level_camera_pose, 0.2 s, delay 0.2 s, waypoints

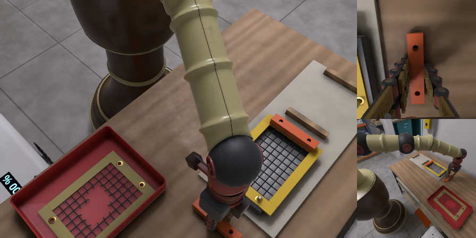R 87 756 246, 0 100 0, -69 0 -73, 23. Base. Camera 1580, 0 83 56, 100 0 0
R522689312500600500431500427023 B500500500

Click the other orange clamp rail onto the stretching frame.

R522681312500600500431500427000
